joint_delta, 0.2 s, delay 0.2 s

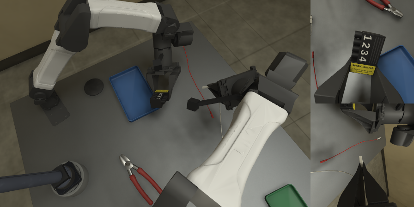R joints 13 25 80 45 54 41, 473 -78 916, 27 66 -70, 20 68 71, 4. L joints 22 46 68 78 47 56, 376 22 836, -40 -57 -72, -68 71 -19, 44. Camera 203 -236 1432, 21 38 -90, 79 -61 -7

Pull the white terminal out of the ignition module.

R500500500500500500496 L507500479483595562490
